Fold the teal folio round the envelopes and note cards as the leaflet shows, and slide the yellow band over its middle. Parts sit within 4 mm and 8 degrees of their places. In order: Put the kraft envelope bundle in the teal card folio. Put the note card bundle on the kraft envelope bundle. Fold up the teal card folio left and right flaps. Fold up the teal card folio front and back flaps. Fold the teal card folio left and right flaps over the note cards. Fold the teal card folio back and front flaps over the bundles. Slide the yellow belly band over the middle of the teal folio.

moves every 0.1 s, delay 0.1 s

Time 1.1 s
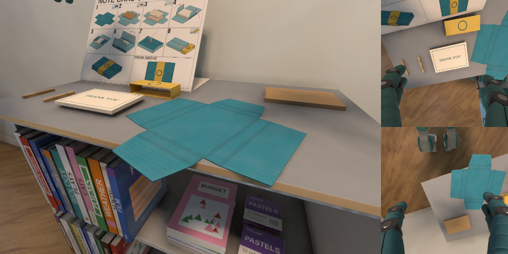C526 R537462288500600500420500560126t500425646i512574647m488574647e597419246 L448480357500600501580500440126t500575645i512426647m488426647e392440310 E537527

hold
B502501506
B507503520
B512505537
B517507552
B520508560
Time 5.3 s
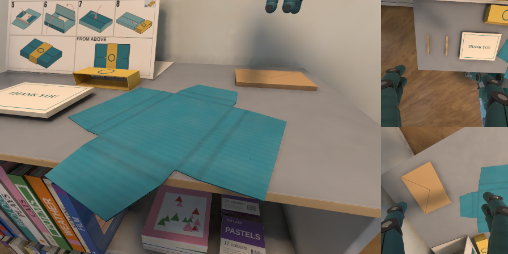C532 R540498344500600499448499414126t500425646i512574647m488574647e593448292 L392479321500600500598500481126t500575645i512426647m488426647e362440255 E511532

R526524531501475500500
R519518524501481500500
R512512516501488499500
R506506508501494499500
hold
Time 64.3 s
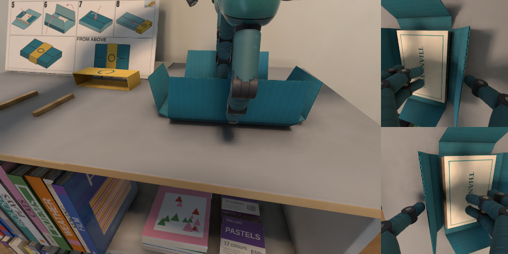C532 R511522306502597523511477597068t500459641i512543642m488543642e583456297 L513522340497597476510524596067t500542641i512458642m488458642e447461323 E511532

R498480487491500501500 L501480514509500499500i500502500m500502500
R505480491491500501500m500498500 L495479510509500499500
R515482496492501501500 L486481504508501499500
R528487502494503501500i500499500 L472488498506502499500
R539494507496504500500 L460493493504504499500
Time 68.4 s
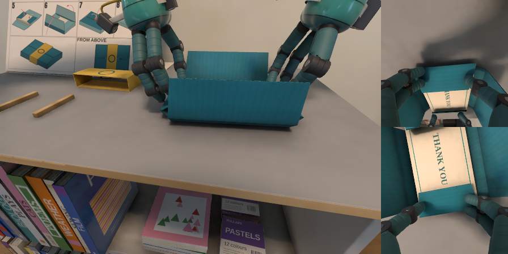C532 R534526320468595504524504597065t500458641i512540642m488541643e615465276 L490526326532595496524496597065t500541641i512459642m488459642e400460312 E511532

R497502500500500507500 L503502500499500494500
R494501500m500499499 L505501499
R494501501 L506501499t500501501
R494501501 L507501499
R495501500500500499500
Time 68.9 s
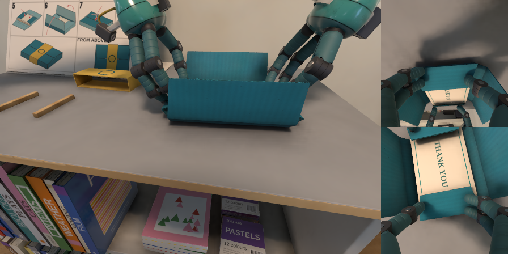C532 R532526320459591505524505597065t500458641i512540642m488541641e617467273 L491526326541591494524495597065t500541640i512460641m488459642e397461310 E511532

Rm500500501 L504502500501499500500
hold
hold
Rm500500502 L501504500
Li500500502
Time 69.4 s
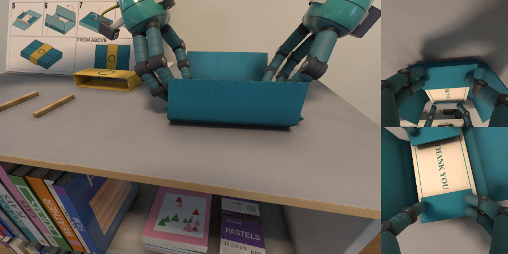C532 R531526320460591506524505597065t500459641i512540642m488541641e616467274 L492525326540591495523495597065t500542641i512460641m488459642e398461311 E511532

hold
R500501501499499501500 L500502500
R501499501499499502500 L499499501500500498500
R502496501499500503500 L499498501500500497500i500499502
R505492501500500504500
R510491500501500506500m500501500 L498498500501500498500i500500499
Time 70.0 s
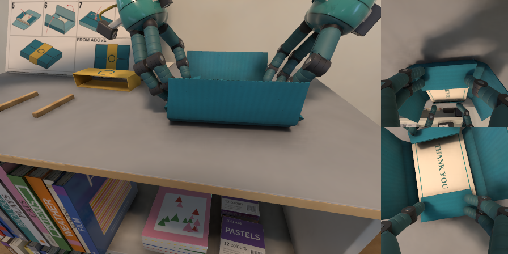C532 R532525320458591505524506597065t500458641i512540642m488540643e617467273 L492525326542590494523495597066t500542641i512459643m488459642e396461310 E511532

R515493499501500507500m500500499 L492494501500500496500t500499500
R517497498500500506500 L486492502499500493500
R517500498500500506500 L481495502499500492500
R517503498500500506500 L479500503499500492500
R516505498501500505500 L480505503499500493500
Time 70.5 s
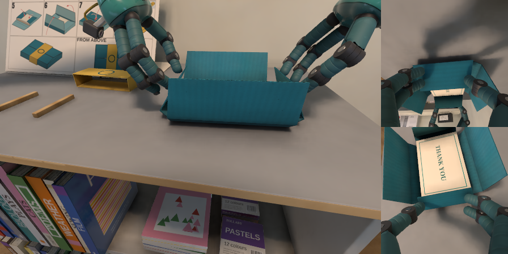C532 R539522320448585506523507597065t500458641i512540642m488540642e624467265 L487522326550586494523493597065t500541641i512460642m488459642e388460304 E511532

R512507498501500504500 L483507502499499495500
R507507499 L489508501
R504506500 L495507500500500499500
hold
hold
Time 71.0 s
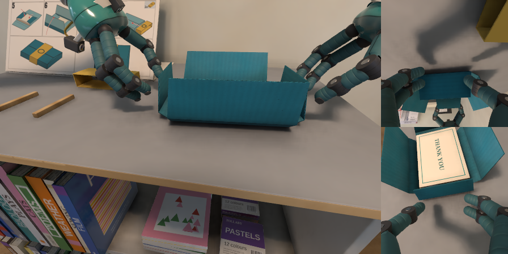C532 R545525319443582507523508597065t500459641i512540642m488540642e627468259 L479525327557582494522493597065t500541641i512459642m488459642e382461298 E511532

hold
R496502500500500501500 L504501500500500499500
R491504501500500503500 L509503499500500497500
R488504502500500504500e497504505 L512503499499500496500
R487502502500500505500e497503505 L513502499499500495500e505504505
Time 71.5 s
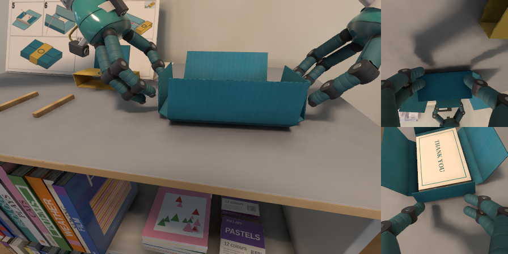C532 R542526319441580507522508597065t500459641i512540642m488540642e627470260 L482526327559580493522492597065t500541641i512459642m488459642e382462299 E511532

R487501502501500504500 L513502498500500496500t500501500
R488502501500500503500 L512502498500500498500
R489502501500500500500 L511502499
R490502501500500498500 L510501499500500502500
R490501501500500496500 L509501499500500504500
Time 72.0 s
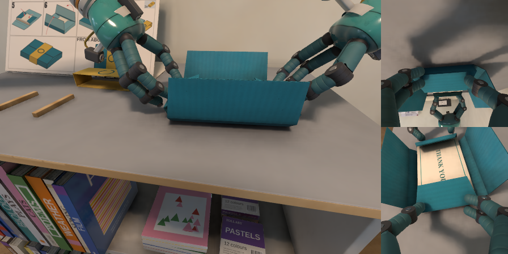C532 R536526320438578507522509597065t500459641i512540642m488540642e625471263 L488527326563578493521492597065t500541641i512459642m488459642e385464301 E511532

R491500501499500494500 L509501499501500506500
R492500501499500492500 L507501499501500509500
R493500501499500490500 L506500499501500510500
R495500500499499490500m500501500 L505501500501500510500
R496501500498499490500 L504501500501500510500
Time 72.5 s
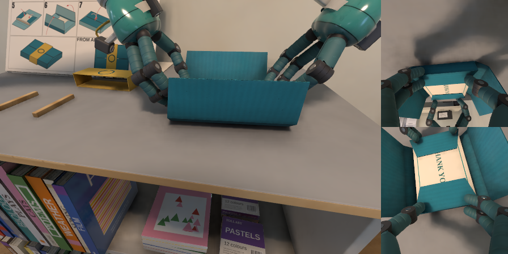C532 R532526321449586506524507597065t500458641i512540642m488540642e620469269 L492527326551586495523493597065t500542641i512459642m488459642e392463307 E511532

R498502500499500491500 L502502500500500509500
R499502500499500493500 L501502500500500507500
hold
hold
hold
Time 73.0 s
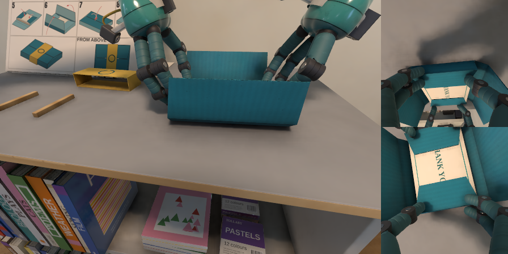C532 R531526321459591505524505597065t500459641i512540642m488541642e616467275 L493527326541591496523494597065t500542641i512459642m488459642e398461311 E511532

R500502500499500496500 L500503500500500504500
R500502500499500493500 L501503500500500507500
R500501500499500490500 L501502500500500509500
R500501500498499488500 L501502500501500511500t500500501
R500501501498500487500 L501502500501500512500
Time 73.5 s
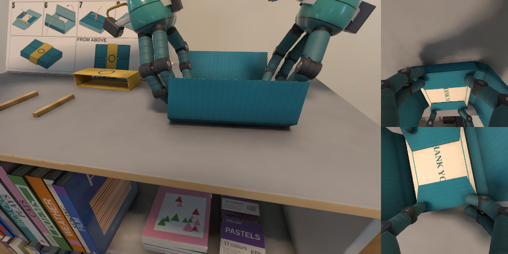C532 R531526321470595504525504597065t500459641i512541642m488541642e613465278 L493526326531595497524495597065t500542641i512459642m488459642e402460313 E511532

R500501501498500487500 L501502500500500512500
R500501500498500489500e483491514 L500502500500500510500m500501500
R500501500499500491500 L500502499500500508500e515494506
R500501500499500495500 L500502499500500505500
Ri500501500
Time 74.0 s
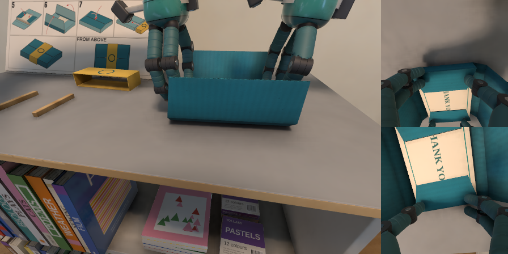C532 R531526321489599502525501597065t500459641i512540642m488541642e605461285 L493526326514599499524497597065t500541641i512459642m488460642e411457318 E511532

hold
hold
R498500502504492498500t500492505i500509506m500508505 L497503501496509502500
R495498503509484497500t500483505i500520506m500516505 L494504503493519503500
R492498503510479497500t500478504i500515503m500514503 L493504505494526504500t500501500
R490501502508475497500t500479501i500510500m500511501 L492504505496530505500
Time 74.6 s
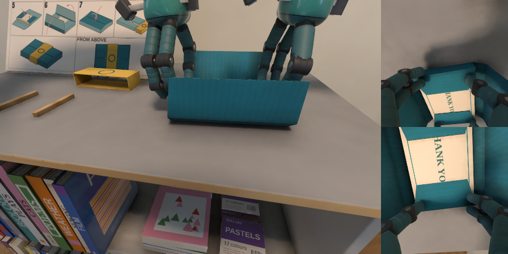C532 R530524322492599507514494599078t500455644i512550646m488549646e603460287 L492526327511599494537502593064t500541641i512459642m488460642e413457319 E511532

R489503501506471496500t500479499 L492505506498533504500
R488505499505468496500e491499506 L492505507500535503500t500503501
R486504498505466497500t500489498e492498505 L493505509501536503500t500504501
R485500498505465497500t500498499e492499505 L494505510501537504500
R485499496505465497500t500503500e491499505 L495505510502537504500t500505501
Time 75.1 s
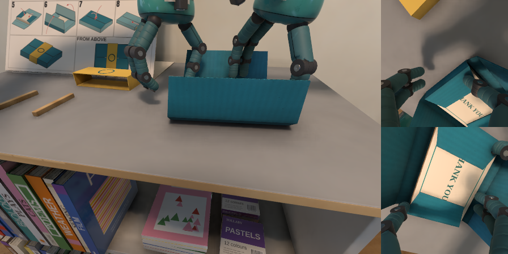C532 R524524322492599513460485591113t500429645i512559646m488559647e599459289 L488525331499600492583505556063t500539640i512459642m488460642e417458320 E511532

R486500494504465496500t500506501e491497505 L496505511502536503500
R487500492504466496500t500508501 L497504511501534503500t500505502
R488500491504468497500t500509501 L499504509501531503500
R491501490504470498500t500509501 L501504508501527503500e508499502
R493501490503473498500t500509502 L501504506501522503500e505496501
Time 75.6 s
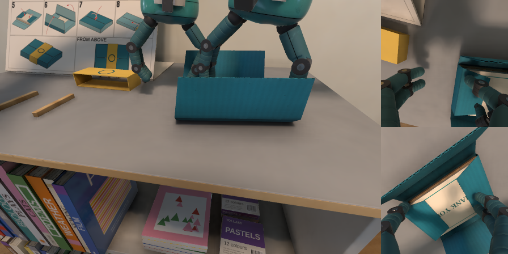C532 R516524318491599515413485547110t500433644i512559646m488559647e594458292 L487525337492600500600508496066t500542641i512459642m488460642e420457321 E511532

R495501491503476497500t500508502 L500505502500513502500e504499501
R496501493502481497500t500507502 L499505500t500503501
R497504496500489494500t500506501
R497506501499497490500t500506501
R498505502
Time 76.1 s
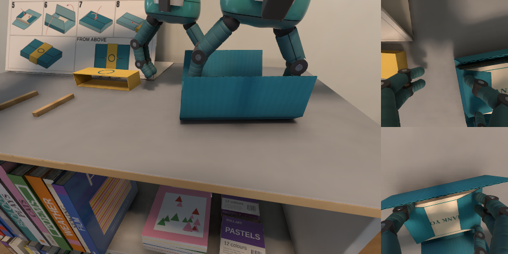C532 R514525313493599515401491511103t500440646i512559646m488559647e592457293 L487525339491600503597510477065t500542641i512459642m488460642e421456321 E511532

R499502502500501497500 L499504498t500502501
Rt500502500 L499498498
Rt500501500 L499490499
Rt500499500i500501501 L500478502500501499500t500500499
R501503501t500498500 L501468504499501497500t500498499
